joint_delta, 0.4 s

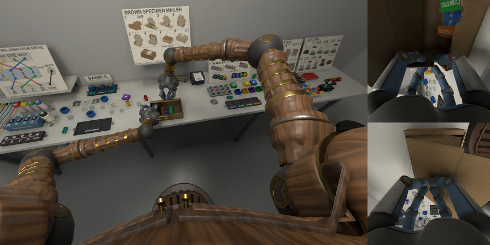R joints 20 96 -108 82 105 -63 -78, 754 24 159, 0 21 -98, -71 69 15, 14, tips 0 -17 179, 14 -1 178, 0 17 179, -17 -1 178. L joints 56 60 -118 126 -14 -79 132, 693 138 110, 90 1 -44, -30 -71 -63, 27, tips 0 23 178, 23 0 178, 0 -23 178, -24 0 178. Torso joints 387. Base. Head -8 56. Camera 109 -9 769, 56 -8 -83, -14 -99 0

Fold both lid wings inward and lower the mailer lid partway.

R500500500501500500501501t500500500i505501502m500500500r500500500 L512500489539496470491501t500501500i501500500m500499500r500500501 B500500500
